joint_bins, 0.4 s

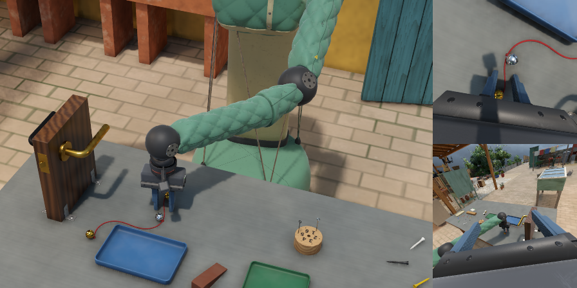R joints 37 74 1 137 -109 58 30, 622 -362 533, 89 41 -22, 43 -90 3, 110. L joints 66 -3 -53 49 -136 96 43, 989 -122 14, 6 0 -100, 5 -100 0, 30. Torso joints 649. Camera 2220 232 1277, -76 -13 -63, -19 98 2

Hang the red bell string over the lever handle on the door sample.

128 128 128 128 128 128 128 255 128 128 127 127 128 127 128 70 128
